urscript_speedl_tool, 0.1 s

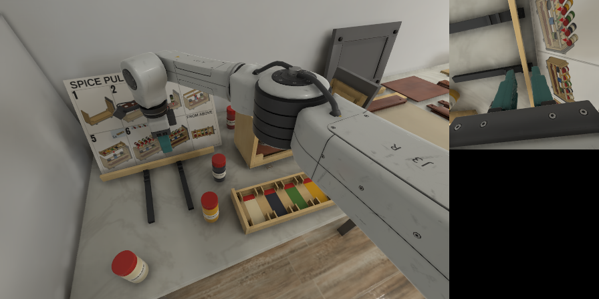R -183 403 409, 0 100 0, -35 0 94, 26. Base. Head -20 46. Camera 501, 0 72 69, 100 0 0

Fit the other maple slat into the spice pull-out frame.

speedl(in_tool([0.008, 0.006, 0.021, 0.00, 0.00, 0.00]), a=5)
rq_move(184)
set_base([0.000, 0.000, 0.00])
set_head([0.00, 0.00])
